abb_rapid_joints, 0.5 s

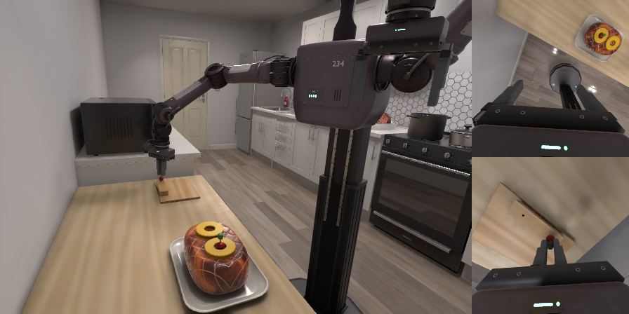R joints 86 74 -125 64 -52 12 62, 402 -624 84, 3 -6 -100, 40 -92 6, 12. L joints -16 140 33 110 -78 47 137, 427 281 478, 0 0 -100, 0 -100 0, 110. Torso joints 842. Base. Camera 965 433 490, -68 -69 -27, -72 69 3
T_ROB_R: MoveAbsJ [85.7,73.8,-124.7,63.5,-51.7,12.0,62.2], vmax, fine, tool0;
T_ROB_R: g_MoveTo 12.3;
T_ROB_L: MoveAbsJ [-15.6,140.0,32.9,109.8,-77.5,47.0,137.2], vmax, fine, tool0;
T_ROB_L: g_MoveTo 110.0;
Set_torso [842.1];
Set_base [0.0,0.0,0.0];

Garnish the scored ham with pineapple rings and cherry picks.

T_ROB_R: MoveAbsJ [90.3,77.1,-123.3,67.4,-56.9,9.0,60.7], vmax, fine, tool0;
T_ROB_R: g_MoveTo 0.5;
T_ROB_L: MoveAbsJ [-15.5,139.9,32.9,109.9,-77.6,46.9,137.2], vmax, fine, tool0;
Set_base [0.0,0.1,0.0];
